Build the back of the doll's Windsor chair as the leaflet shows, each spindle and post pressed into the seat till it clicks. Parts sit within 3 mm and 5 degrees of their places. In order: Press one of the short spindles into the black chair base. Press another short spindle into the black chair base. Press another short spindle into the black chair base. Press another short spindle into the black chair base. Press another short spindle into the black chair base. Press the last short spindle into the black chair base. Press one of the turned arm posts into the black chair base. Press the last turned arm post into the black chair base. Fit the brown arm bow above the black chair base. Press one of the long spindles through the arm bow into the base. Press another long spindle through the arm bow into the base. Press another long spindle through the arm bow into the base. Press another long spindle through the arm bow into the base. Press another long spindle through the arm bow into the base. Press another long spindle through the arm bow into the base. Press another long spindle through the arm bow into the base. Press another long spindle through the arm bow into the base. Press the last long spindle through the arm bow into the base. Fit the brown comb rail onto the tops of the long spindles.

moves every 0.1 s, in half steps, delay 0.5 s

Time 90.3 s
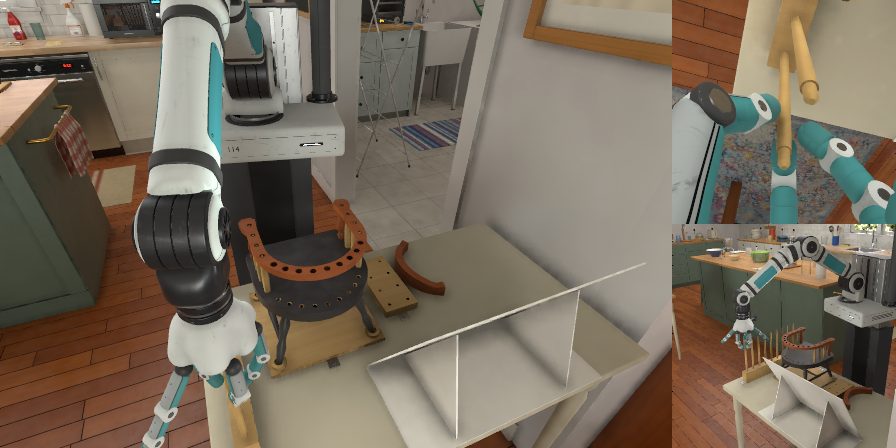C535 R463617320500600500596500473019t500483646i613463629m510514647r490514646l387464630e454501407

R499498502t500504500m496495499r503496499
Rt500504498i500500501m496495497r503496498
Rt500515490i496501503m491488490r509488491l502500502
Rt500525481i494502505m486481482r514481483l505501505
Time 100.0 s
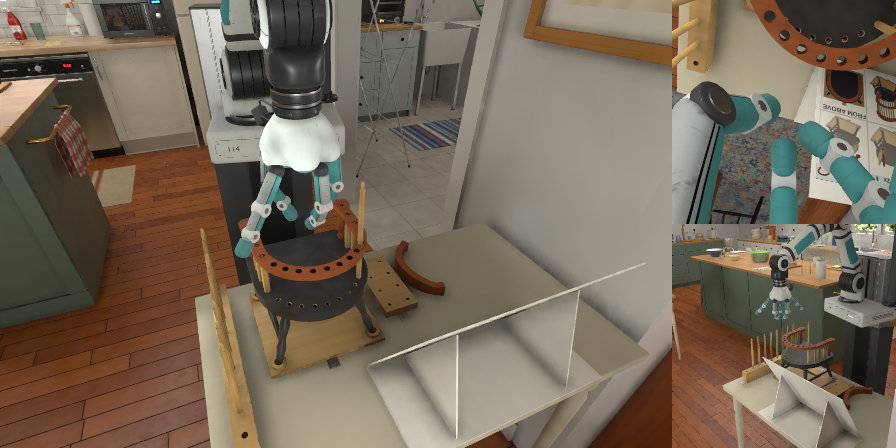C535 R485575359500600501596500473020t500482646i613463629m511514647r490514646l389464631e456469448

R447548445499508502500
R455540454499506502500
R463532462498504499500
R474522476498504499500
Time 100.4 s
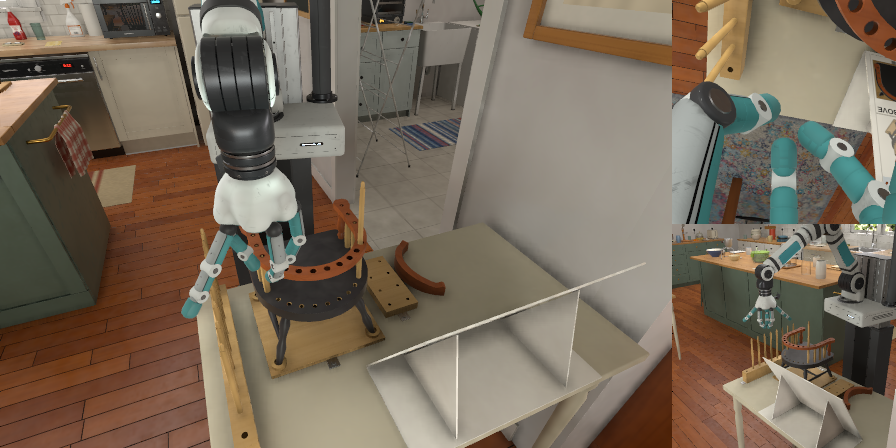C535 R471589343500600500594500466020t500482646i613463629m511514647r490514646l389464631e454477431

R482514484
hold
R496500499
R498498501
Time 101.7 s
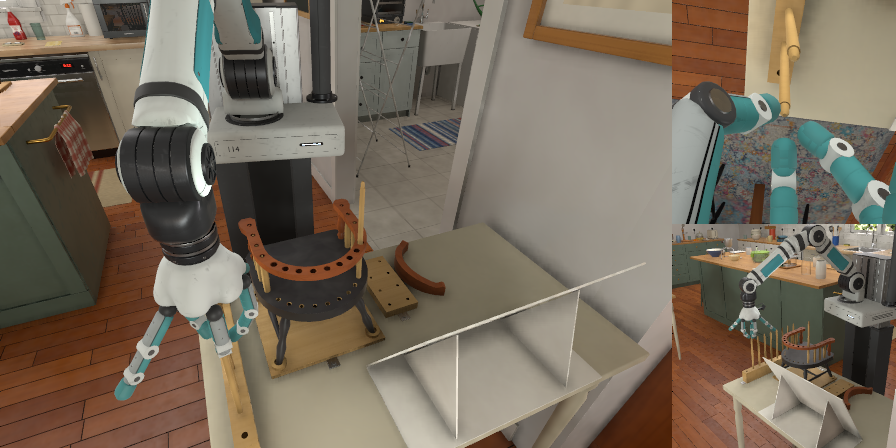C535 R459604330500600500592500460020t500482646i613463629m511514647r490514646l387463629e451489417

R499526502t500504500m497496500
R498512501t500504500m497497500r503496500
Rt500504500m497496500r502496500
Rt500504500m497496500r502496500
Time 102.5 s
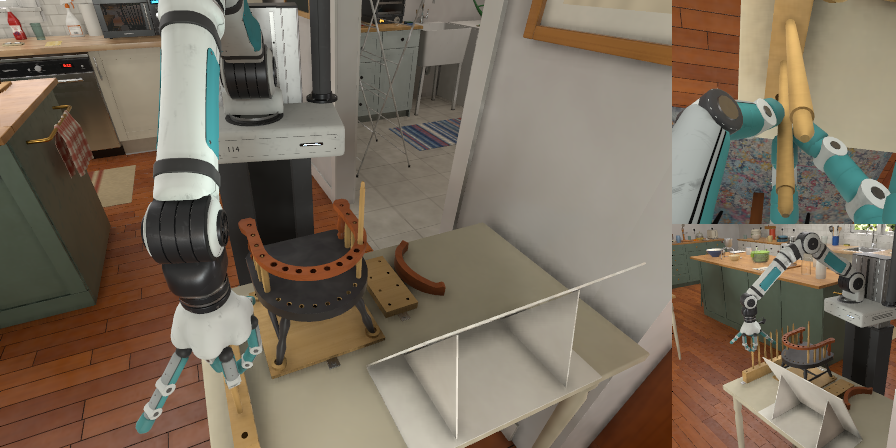C535 R459621330500600500592500460011t500487646i613463629m508510647r492511647l387463629e452496411

R499478502t500523485i494502505m487483487r511485487l506502505
R499456502t500521486i494502505l507502506
R497430503i494502505l507502505
R499408504i494502505l506502505
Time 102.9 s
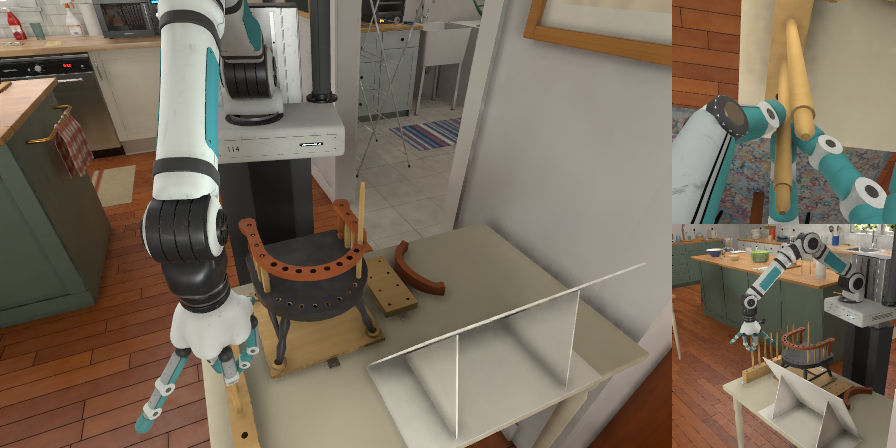C535 R459621330500600500592500460006t500488647i613463629m507509647r494508648l387463629e452496411

R501398504500502500500i494502505l506502504
R507398506t500521485i494502504m489483486r511485487l506502504
R517402513t500524483i494502504m487481484r512483485l503501502
R529406521t500526480i495502503m486479482r513481483l504502502
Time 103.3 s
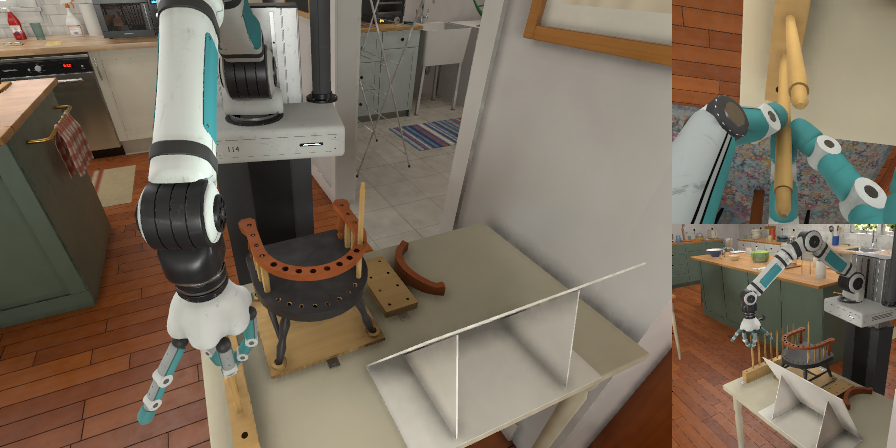C535 R459614330500600500592500460003t500490646i607465634m506508646r494507646l394465635e452493413

R545416532t500527479i495502503m485478481r514480482l504502502
R555428541500502500500i495501503
R565440548i496501502l504501502
R570450553m486478481l505501502
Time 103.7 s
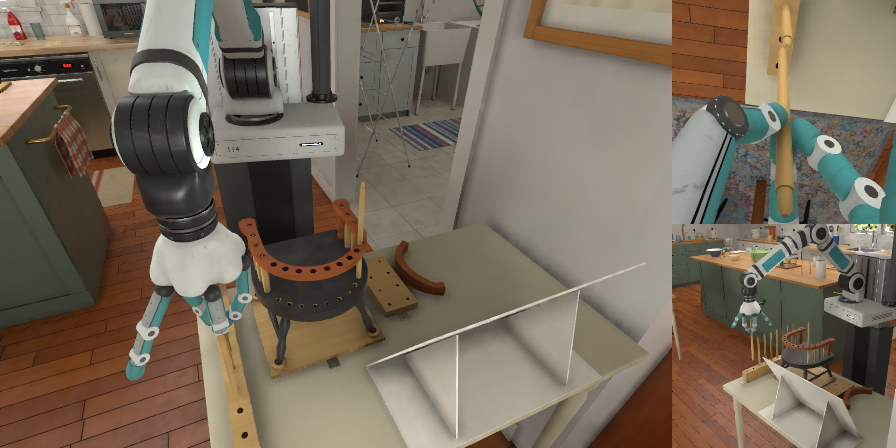C535 R461590332500600500591500459003t500490646i599468640m506507646r494507646l402468641e451483423

R571456558
R567458563i498501501
R562458568501502498500
R559458571
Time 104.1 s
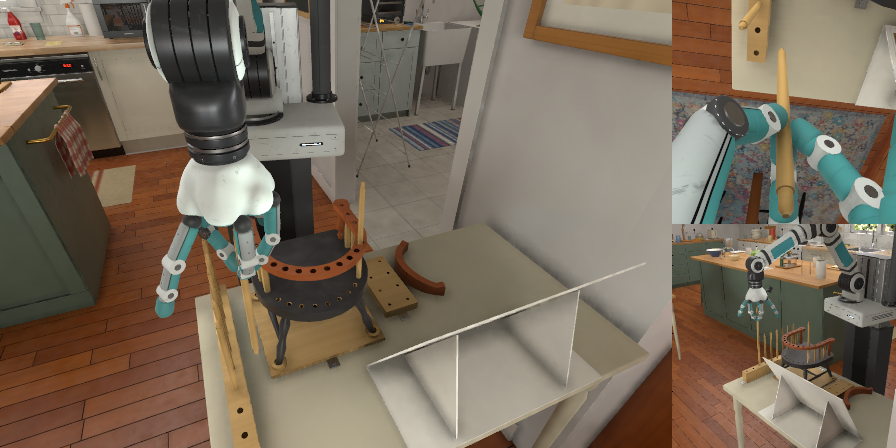C535 R473574340499600499591500459003t500490646i594469643m506507646r494507646l406470643e455475434

R554456574
R551458577i498501501r513480483
R547464576501500498500
R543472575501502498500
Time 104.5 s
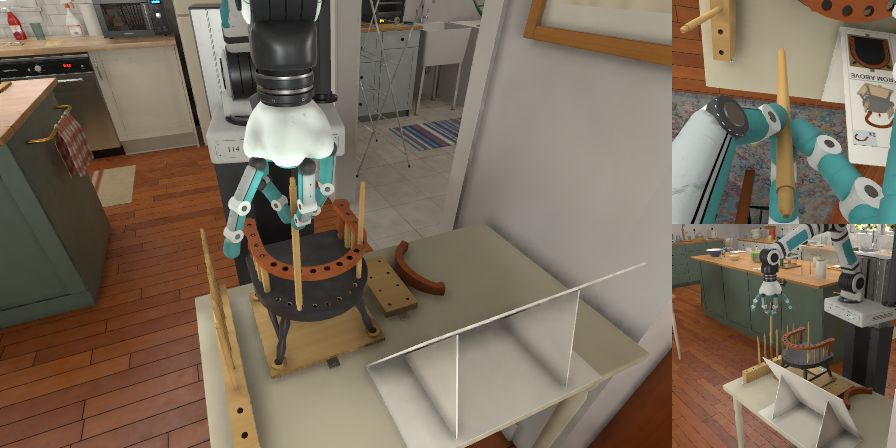C535 R489564353500600499591500458003t500490646i591470644m506507646r495507646l410471645e457470446

R536490564501502496500
R527508549
R515518529501500498500
R505518512
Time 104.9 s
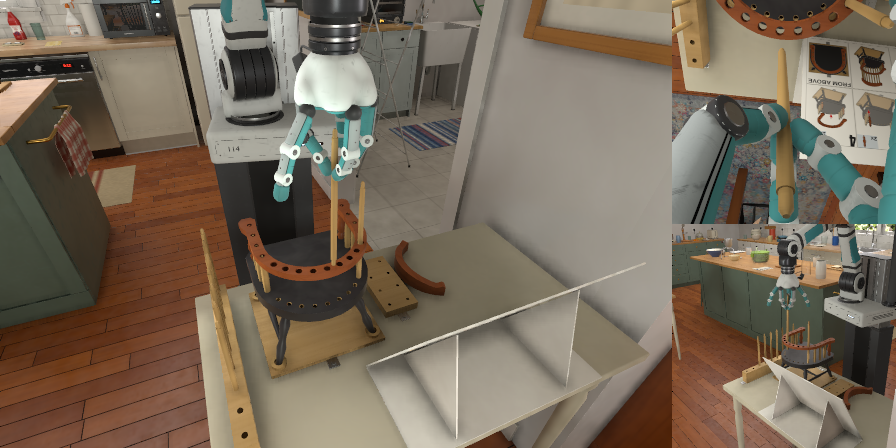C535 R501556370500600499591499458003t500490646i590471645m506507646r494507646l410471645e456466458

R499512504
R498504501501500498500m486477481
hold
hold
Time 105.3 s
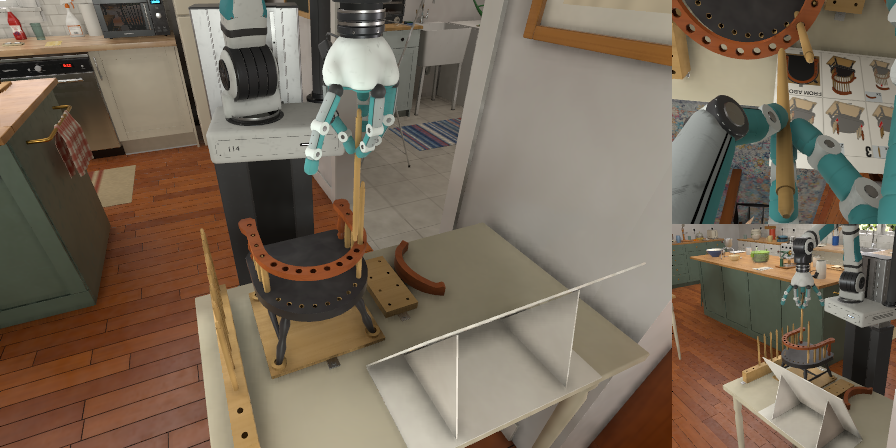C535 R508557381501600498590498457003t500490646i589471645m506507646r494507646l410471645e455464465

R499506502502500501500
R500514500503500503500
R500518500503500503500
R498518501
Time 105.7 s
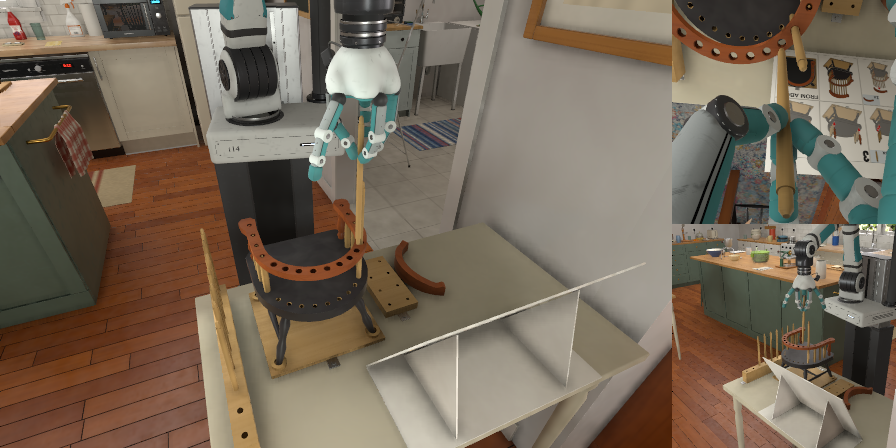C535 R508558381502600499590498457003t500490646i589471645m506507646r494507646l410471645e455464464

R498512501
Rm487476480r512480483
hold
hold
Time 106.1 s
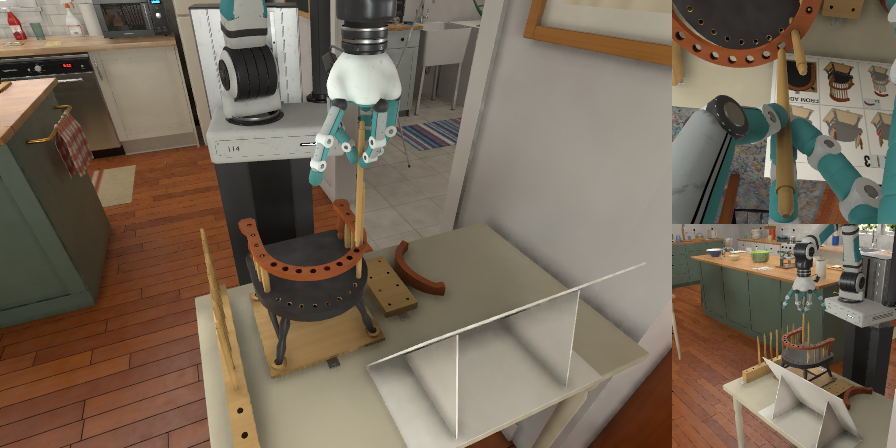C535 R508561381500600501590500457003t500490646i589471645m506507646r494507646l410471645e456465462

hold
R497504503
R495510503
R495514503
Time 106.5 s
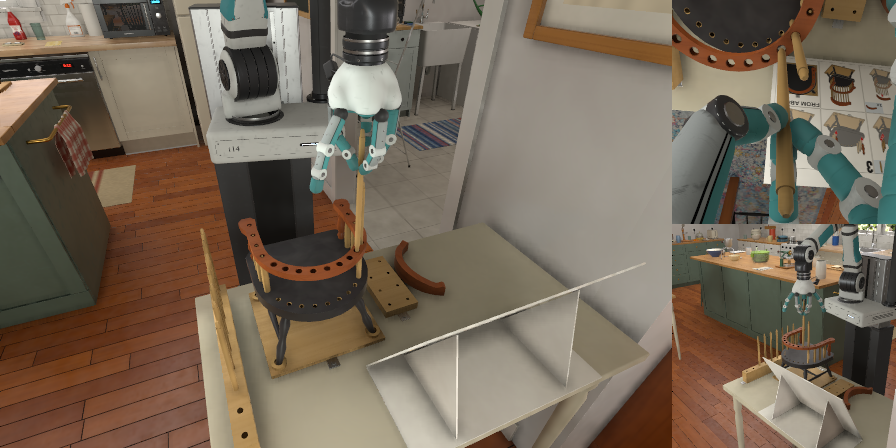C535 R508563381501600501590500457003t500490646i589471645m506507646r494507646l410471645e457465461

R498516501
R498524501
R498536501
R498546501501500498500
R498550501
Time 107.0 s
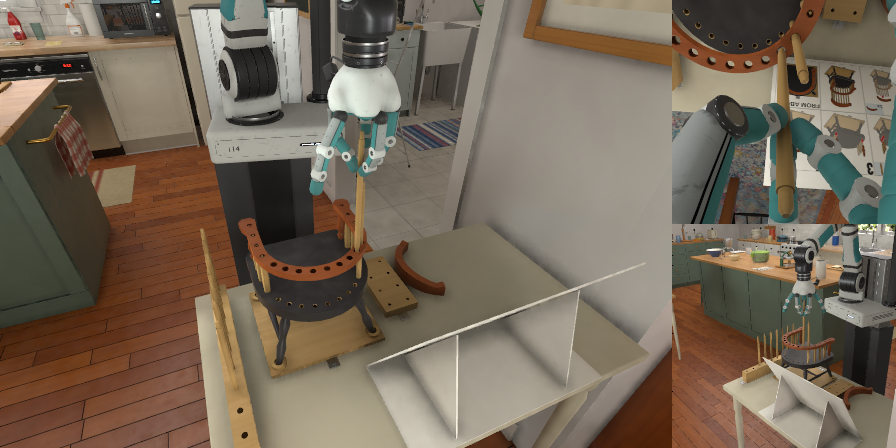C535 R508565381500600501590500457003t500490646i589471645m506507646r494507646l410471645e457465461

R496550499
R496546501
R498538501r511480484
R498528501
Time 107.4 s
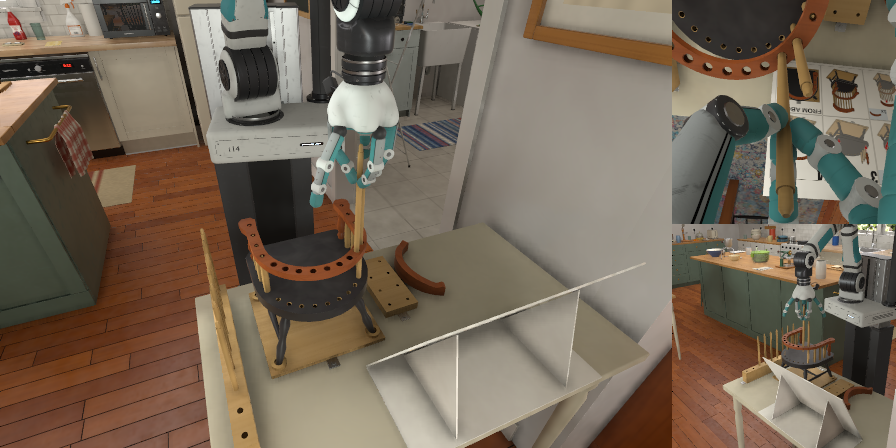C535 R508572381501600501590500457003t500490646i589471645m506507646r494507646l410471645e459466458

R497524503t500525482i499500500m488477482r510482486l501501501
R498522501t500519487m491481486r507486490l502501501
R498516501l501501501
R498514501t500521485m491480485r508485489
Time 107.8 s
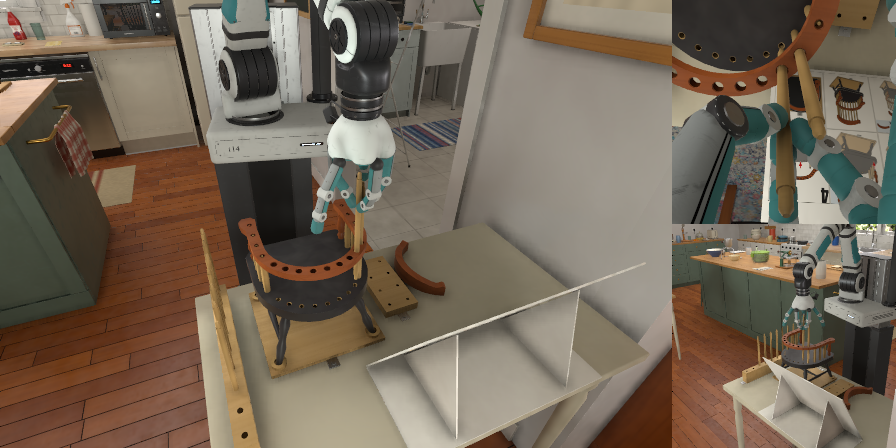C535 R508583381501600501590500457003t500490646i589471645m506507646r494507646l410471645e461468454

R497516503t500524483m489479483r509483487
Rt500527480m488478482r510482486
R497500503t500528479i501500500m487477481r511482486
R497490503
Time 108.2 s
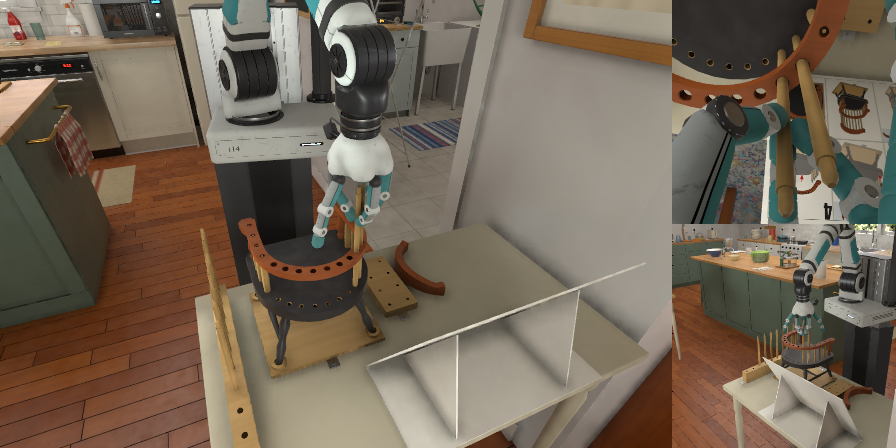C535 R508588381501600501590499457003t500490646i588471646m506507646r494507646l411471645e462469452

R498488501
hold
hold
R498492501t500515490m493487491r506490493
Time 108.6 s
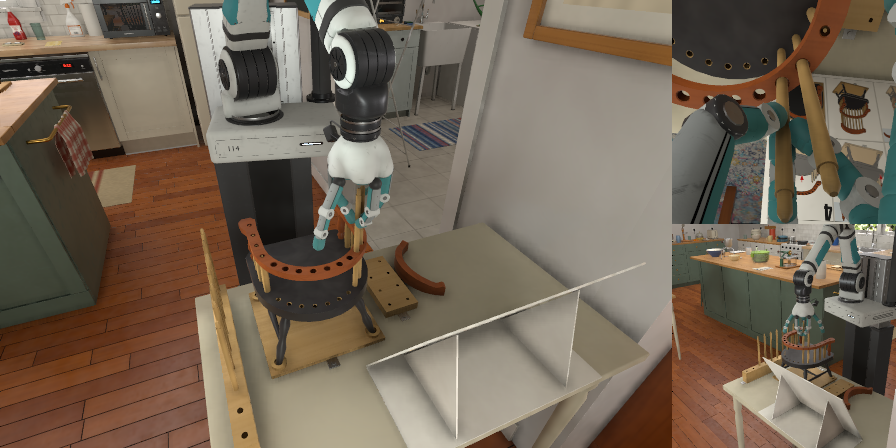C535 R508589381501600501590499457002t500490646i588471645m506506645r494506645l411471646e463469452

R498496501t500500499m500499500r500499500
Rt500499500m500501500r500501500
Rm500501500r499501500
Rt500500499m500500499
Rm501500499r499500499
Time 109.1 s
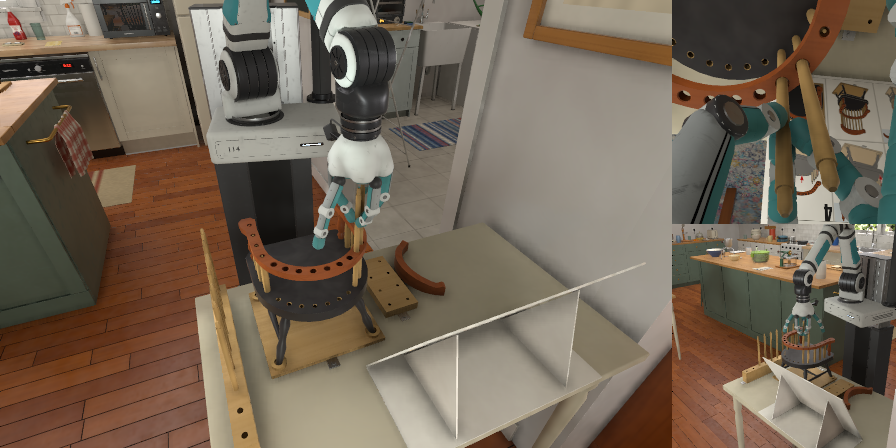C535 R508588381501600501590499457004t500489646i589471645m506507646r494507646l411471646e462469452

Rt500496499i502499499m503504499r497504499l498499499
Rt500494500i512496493m504506500r497506500l487496493
Rt500495500i517494489l485495491
R498496501t500499501i517494488m501503501l486495491
R498476501499500502500i512496491l489496491
R499452502497500503500i508497494l490497492
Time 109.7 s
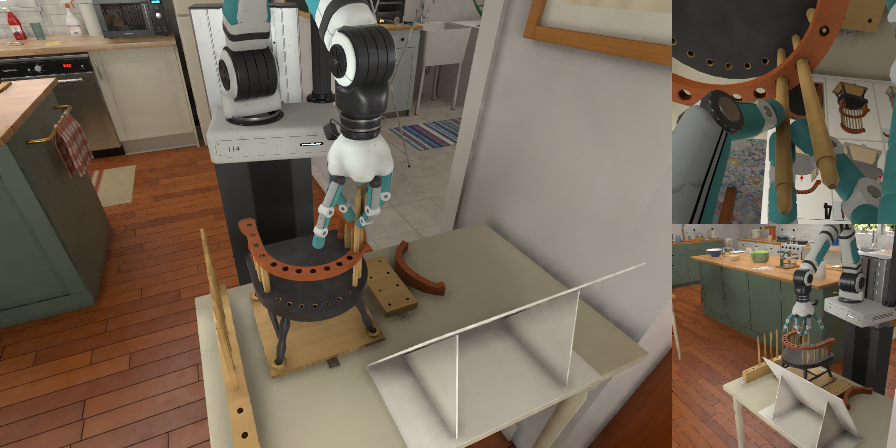C535 R508588381501600501590499457008t500487646i589471645m508508646r492508646l411471646e462468452

R499422504
R495402503i502499498l495499496
R488394497i501500499l498499498
R477404487i502500498
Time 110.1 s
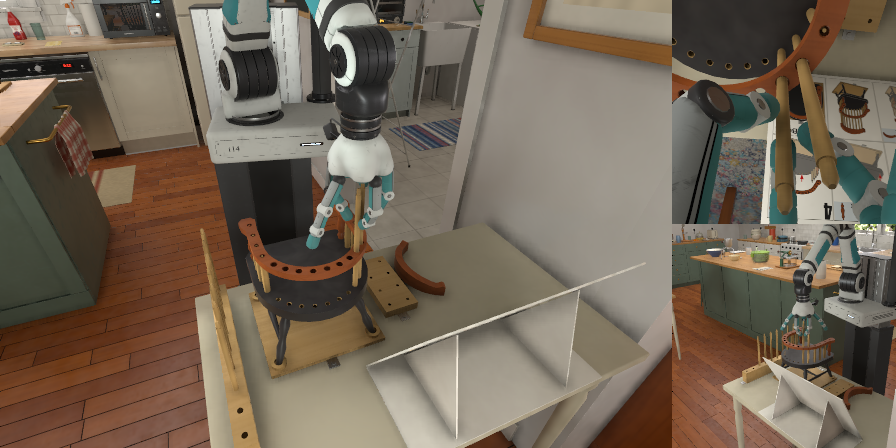C535 R508588381501600501590499457019t500482646i604466636m511514646r489514646l398467638e462468452

R454442466500498500500
R430486447i503499497
R420522440
R421542442
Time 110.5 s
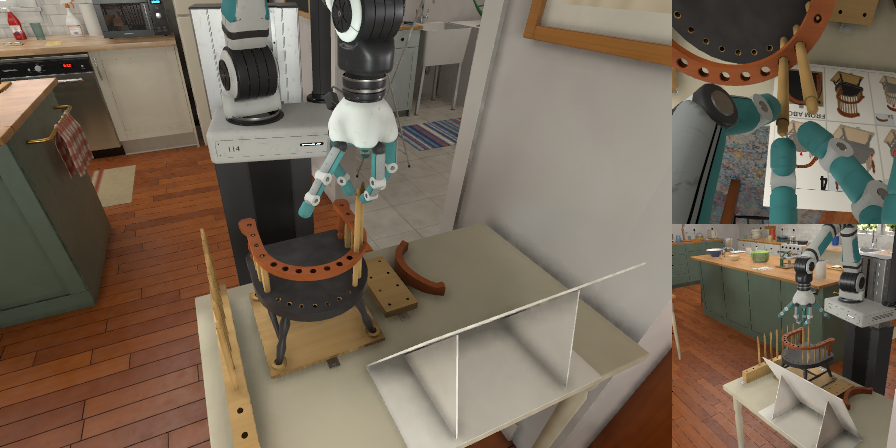C535 R508569381500600500590500457019t500483647i611464631m510514647r489514646l387464630e457465461

R422550445
R422552445500498500500
R422552445
R422552445
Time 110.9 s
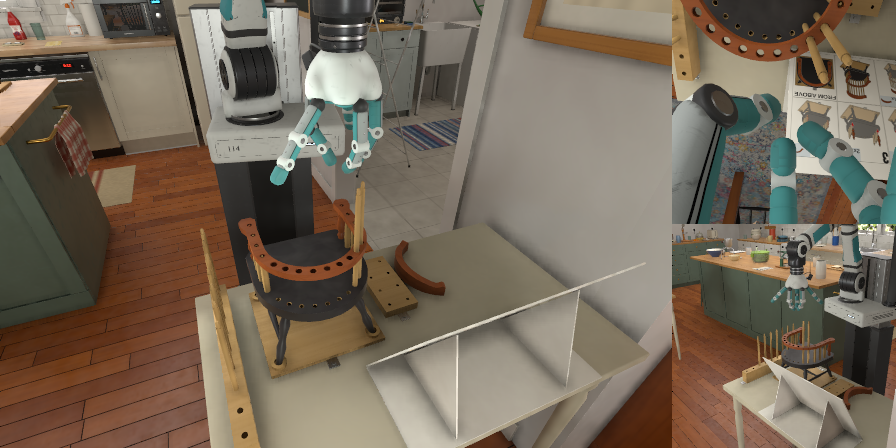C535 R496560372500600500591500458019t500483647i611464631m510514647r489514646l387463629e455466459

R424552445498500501500
R426554448498498501500
R431560451
R441566458
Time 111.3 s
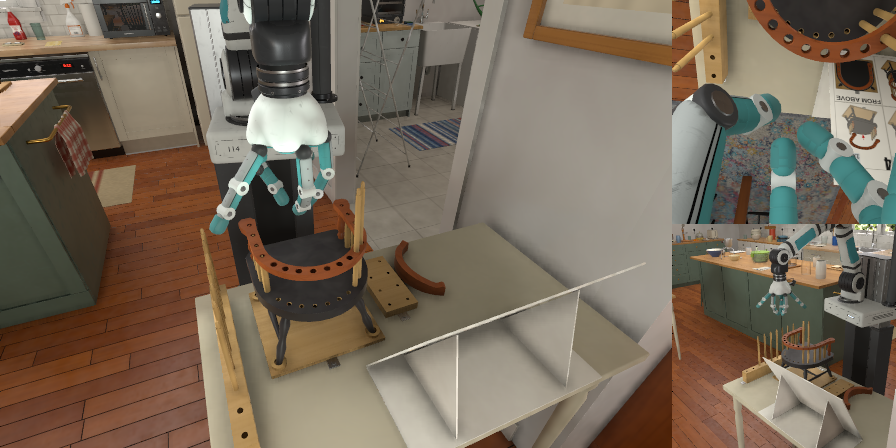C535 R480571359500600501591500459019t500483647i612464630m510514647r489514646l387463629e454469447

R458566471
R474560482
R488546492
R496530499
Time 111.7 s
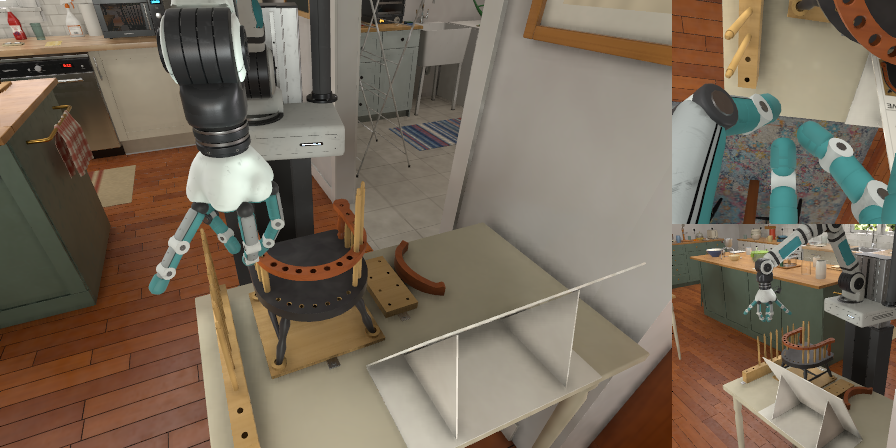C535 R463583346500600501591500459019t500483647i612464630m510514647r489514646l387463629e451475434

R498514501
hold
hold
hold
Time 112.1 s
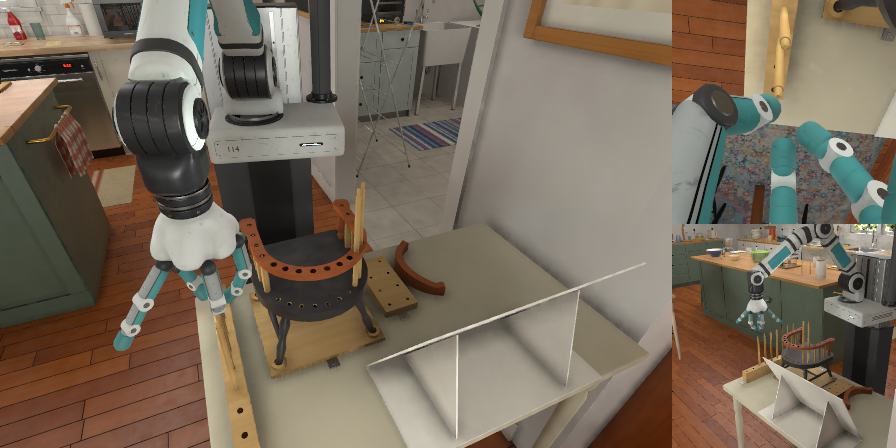C535 R455597340500600501591500459019t500483647i612464630m510514647r489514646l387463629e449481426

hold
R499516502
R501536502500498500500
R501550502
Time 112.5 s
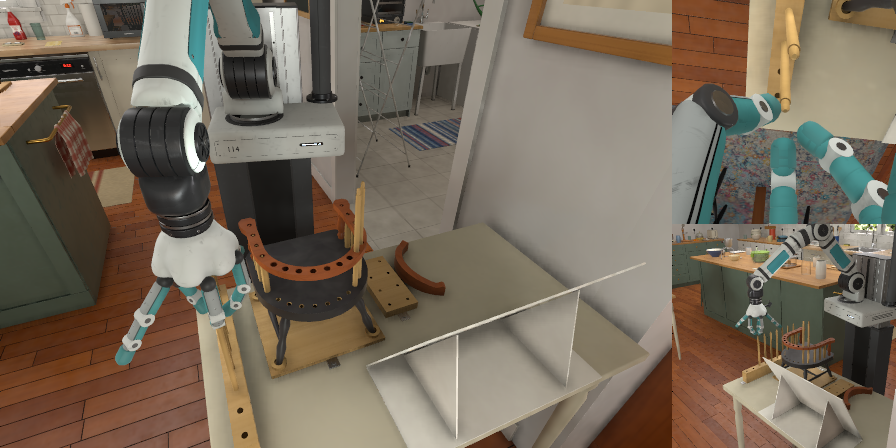C535 R455600340500600500591500459019t500483647i612464630m510514647r489514646l387463629e449481425

R499556502
R498558501
R498552501t500502500i501500499m499498500r501499500
R498538501t500505500m497496500r503497500
R499526504t500506500m497496500
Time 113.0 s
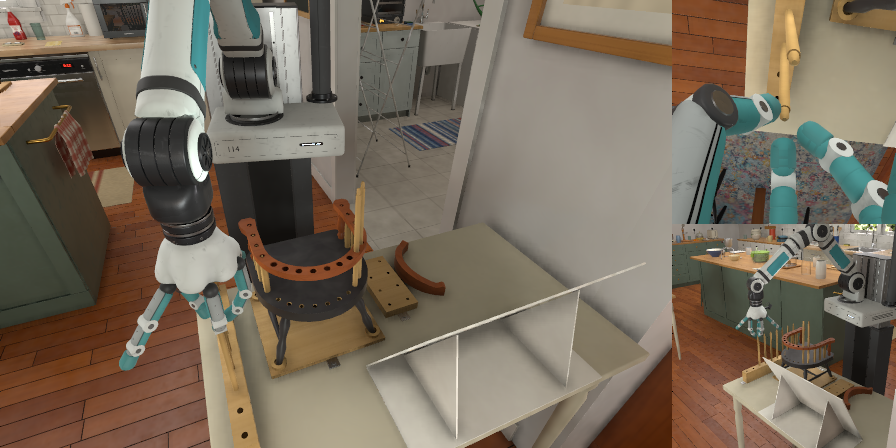C535 R455606340500600500592500460019t500483647i612464630m510514647r489514646l387463629e450484422

R499512504t500506500m497496500r503496500
R498502501t500506500m496495500r503496500
Rt500506500m496495500r503496500
Rt500506497m497496497r503496498
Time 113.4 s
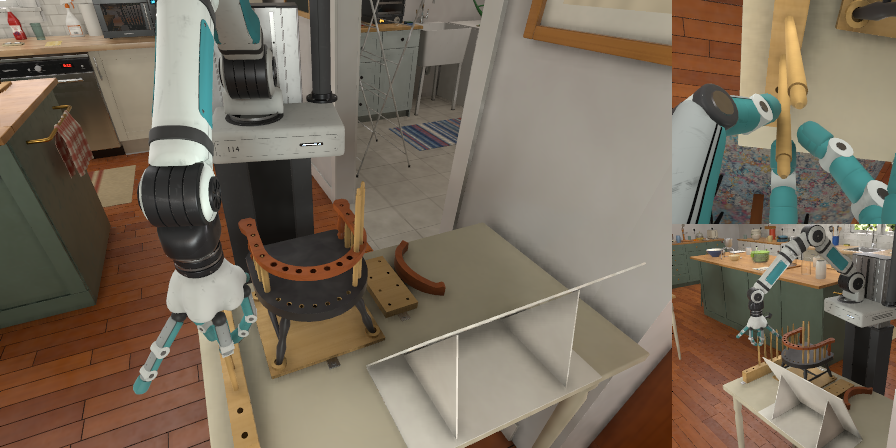C535 R455618340500600500592500460017t500484647i611464631m510513647r490514646l387463629e450489416

Rt500516488i499500500m491488489r509488490l504501504
R499500502t500525479i497501503m485480481r514481482l506502505
Rt500527477i494502505m484479480r516479480l506502505
Rt500526479i495502504m485480482r515480482l506502505
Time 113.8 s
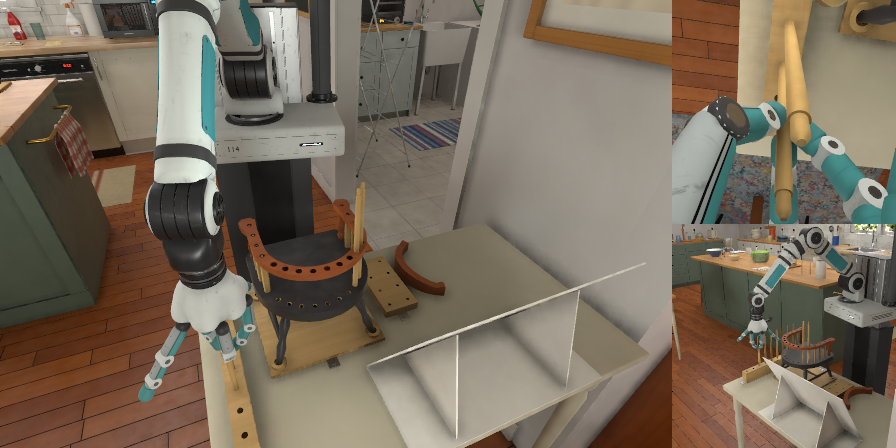C535 R455621340500600500592500460007t500490648i611464631m507509648r492511647l387463629e450490416

Rt500525480i495502504l506502505
R499498502i495501504l506502505
Ri495501503r516480482l506502504
Ri498500502l505502504
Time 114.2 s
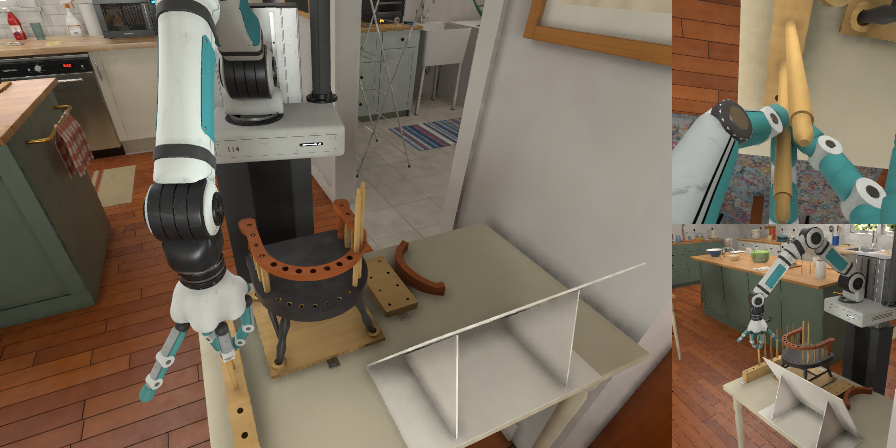C535 R455621340500600500592500460004t500492646i607465634m506508646r493509646l391465633e450490416

hold
Rl504501502
R499486502i499500500l500500499
R499466502i497501502m484480482l499500499
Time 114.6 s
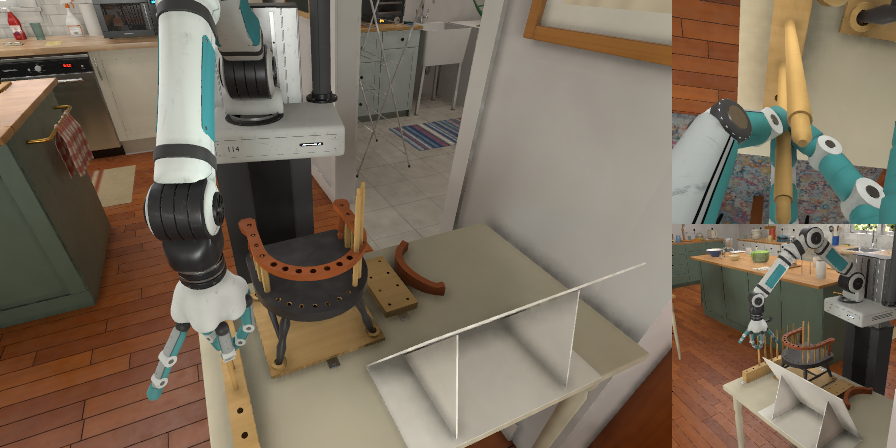C535 R455621340500600500592500460003t500493645i602467639m506508646r493509646l398467638e450490416

R497438503t500525481i496502502l503501501
R497414503i496502502l506502503
R501400502500502500500
R505396504500506500500i496501502l505502503
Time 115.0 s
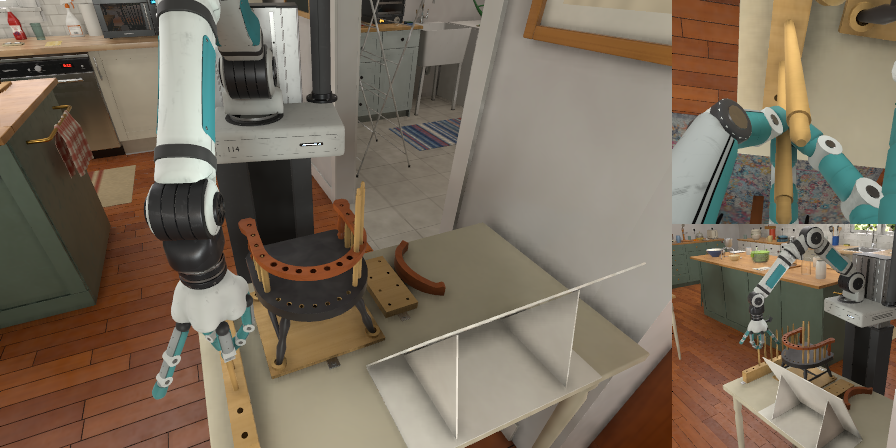C535 R455621340500600500592500460003t500493645i599468640m506508646r493509646l403469642e450489416

R514396508500508500500i496501502l504501502
R525400513500510500500
R540408520502510501500
R557420525502510499500
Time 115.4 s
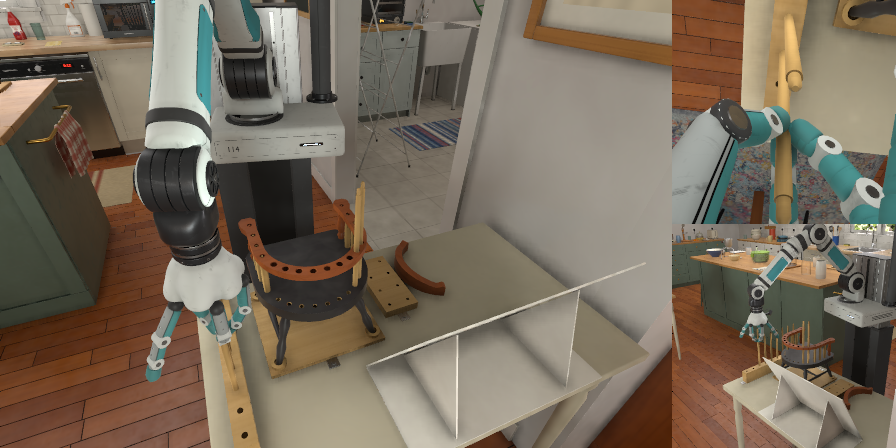C535 R455606340500600500592500460003t500493645i594470643m506508646r493509646l406470643e449482424

R570432530501510498500
R577444537500510500500
R579450545500508500500
R577452551501508498500
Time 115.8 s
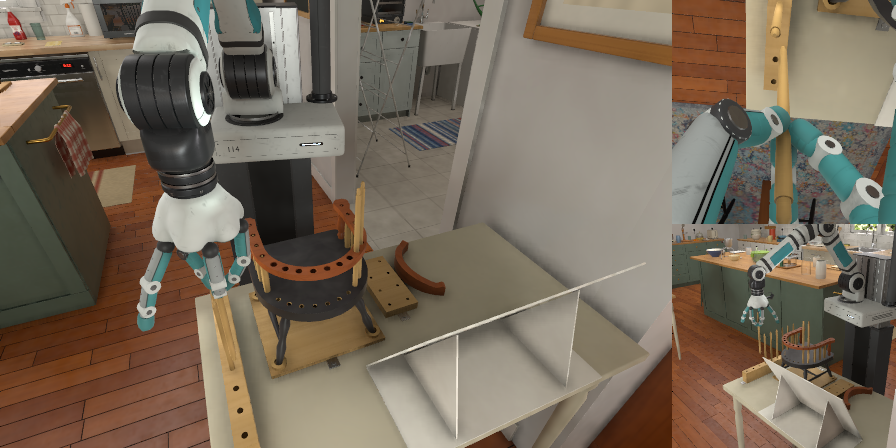C535 R460583342500600499589500454003t500493645i591471645m506508646r493509646l411471645e451475435

R571450556501510498500
R567450563501510498500
R562454568501508498500
R557458568501508498500i499500500m484481482r517480481
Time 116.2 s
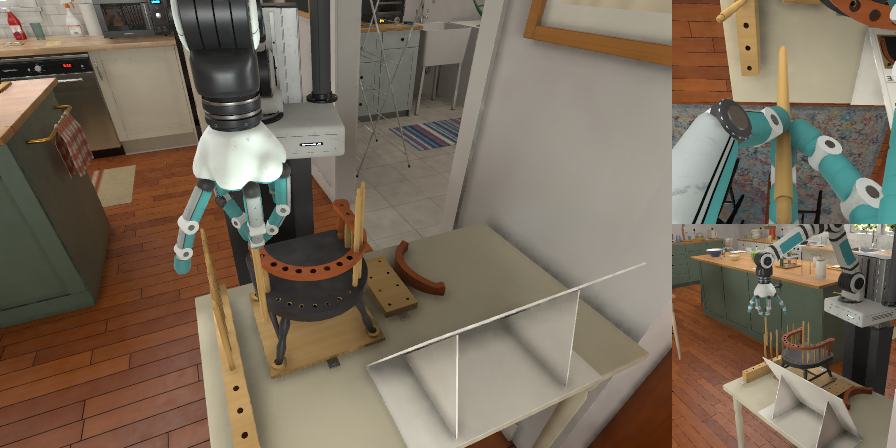C535 R476569349499600499585500447003t500493645i590471645m506508646r493509646l411471645e455470444

R551472562501508498500
R541494553501508498500
R527512537501508498500
R513520520501506498500
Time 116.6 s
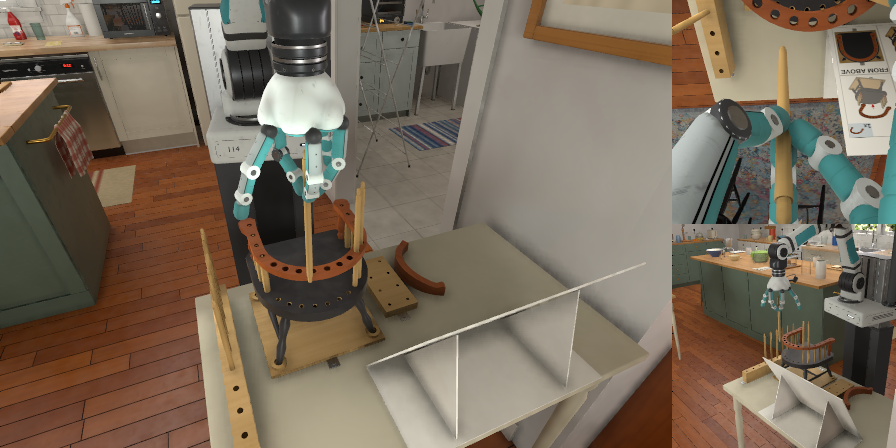C535 R493559362500600499581499441003t500493645i590471645m506508646r493509646l411471645e456467455

R502518509
R498508501501500498500
hold
hold
